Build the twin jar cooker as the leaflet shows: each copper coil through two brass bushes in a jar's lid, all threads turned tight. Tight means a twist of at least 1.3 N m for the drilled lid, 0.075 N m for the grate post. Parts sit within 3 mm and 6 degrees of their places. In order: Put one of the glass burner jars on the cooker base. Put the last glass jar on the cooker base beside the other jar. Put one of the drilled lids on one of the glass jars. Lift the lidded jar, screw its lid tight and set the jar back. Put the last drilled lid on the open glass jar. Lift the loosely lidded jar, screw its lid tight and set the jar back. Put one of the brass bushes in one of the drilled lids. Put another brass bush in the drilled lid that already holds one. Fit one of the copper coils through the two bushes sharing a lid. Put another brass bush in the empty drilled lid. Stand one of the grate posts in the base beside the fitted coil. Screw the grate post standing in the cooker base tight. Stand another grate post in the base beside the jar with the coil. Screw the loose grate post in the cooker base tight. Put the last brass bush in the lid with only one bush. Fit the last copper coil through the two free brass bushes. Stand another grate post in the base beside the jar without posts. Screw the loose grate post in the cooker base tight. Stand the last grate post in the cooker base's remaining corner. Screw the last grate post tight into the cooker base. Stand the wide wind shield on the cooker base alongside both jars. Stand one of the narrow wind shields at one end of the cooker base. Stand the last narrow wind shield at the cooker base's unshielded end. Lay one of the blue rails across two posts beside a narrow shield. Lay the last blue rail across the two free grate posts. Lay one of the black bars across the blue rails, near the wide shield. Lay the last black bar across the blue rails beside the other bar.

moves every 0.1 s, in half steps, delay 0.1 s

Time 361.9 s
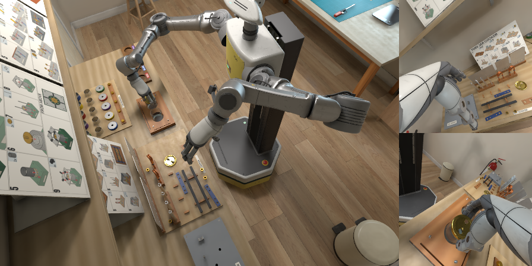C558 R402782485500600506560504420065t512511634i526592636m507592635r489547560e424728577 L482694356500600501584499555104t509510633i525388635m506387635r489387631e592661360

Rt499494500i499506500m500506500r500497507
Ri499501500m499502500r500497507
Ri500498500r500499506
Rt500501500i500498500r500500504
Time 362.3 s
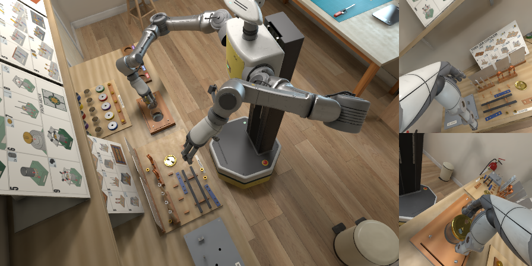C558 R402782485500600506560504420077t511505634i526598636m507597635r489543568e424728577 L482694356500600501584499555104t509510633i525388635m506387635r489387631e592660360

R502494501t500501500r500500503
R502484501
R501472503
R502462504
